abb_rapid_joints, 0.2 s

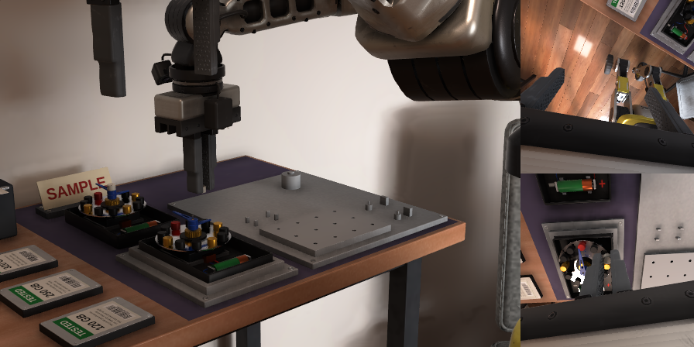R joints 91 10 -98 76 -87 83 70, 482 -4 941, 0 0 -100, -8 -100 0, 11. L joints -8 122 33 126 -51 89 -134, 298 271 1142, 0 0 -100, 0 -100 0, 110. Torso joints 429. Base. Camera -190 824 1266, 55 -79 -28, -82 -57 -1
T_ROB_R: MoveAbsJ [90.7,10.2,-97.6,76.0,-87.4,83.1,70.2], vmax, fine, tool0;
T_ROB_R: g_MoveTo 11.0;
T_ROB_L: MoveAbsJ [-7.7,121.8,32.6,125.5,-51.3,88.6,-133.6], vmax, fine, tool0;
T_ROB_L: g_MoveTo 110.0;
Set_torso [429.4];
Set_base [0.0,0.0,0.0];

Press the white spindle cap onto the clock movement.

T_ROB_R: MoveAbsJ [90.6,5.6,-97.2,75.7,-87.4,83.2,74.5], vmax, fine, tool0;
T_ROB_R: g_MoveTo 0.0;
Set_base [-0.1,0.1,0.0];
